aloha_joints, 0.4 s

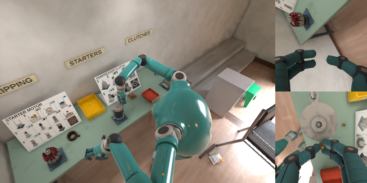R joints 110 45 -74 103 -81 90 -60, 443 -33 191, 0 0 -100, 78 -63 0, 2, tips 0 -10 145, 12 10 146, -12 8 146. L joints 77 120 -57 138 -109 65 -107, 425 432 242, 54 27 -79, -76 -25 -60, 20, tips 0 19 130, 12 -18 131, -12 -18 131. Torso joints 440. Base. Camera 100 606 1087, 22 -65 -73, -95 -32 0
[1.345, 2.095, -0.992, 2.407, -1.899, 1.143, -1.861, 0.16, 0.000, 0.019, 0.130, 0.012, -0.018, 0.131, -0.012, -0.018, 0.131, 1.924, 0.791, -1.293, 1.792, -1.414, 1.572, -1.043, 0.01, 0.000, -0.010, 0.145, 0.012, 0.010, 0.146, -0.012, 0.008, 0.146, 0.440, 0.000, 0.000, 0.000]

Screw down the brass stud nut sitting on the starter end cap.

[1.342, 2.091, -0.994, 2.407, -1.903, 1.144, -1.858, 0.16, 0.000, 0.019, 0.130, 0.012, -0.019, 0.131, -0.012, -0.018, 0.131, 1.953, 0.795, -1.337, 1.782, -1.392, 1.536, -0.242, 0.00, 0.000, 0.006, 0.137, 0.012, -0.001, 0.142, -0.012, -0.003, 0.141, 0.440, 0.000, 0.000, 0.000]
